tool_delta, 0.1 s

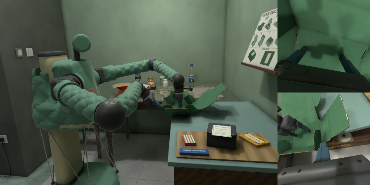R 119 384 1205, 72 69 9, -11 25 -96, 0. L 282 448 1350, 7 100 -2, -22 0 -97, 109. Base. Camera 463, -1 23 97, 100 6 0

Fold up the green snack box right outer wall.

R513487487506493486500 L498499509500500501501 B500500500
